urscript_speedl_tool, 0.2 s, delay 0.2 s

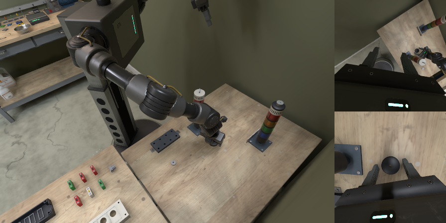R 172 848 556, 19 95 25, 81 0 -59, 66. L 165 379 916, 38 92 -5, -11 -1 -99, 62. Base. Camera 862, -6 73 68, 100 8 0

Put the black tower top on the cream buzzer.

speedl(in_tool([0.000, 0.000, 0.000, 0.00, 0.00, 0.00]), a=5) # right
rq_move(154) # right
speedl(in_tool([0.000, 0.000, 0.000, 0.00, 0.00, 0.00]), a=5) # left
rq_move(111) # left
set_base([0.000, 0.000, 0.00])
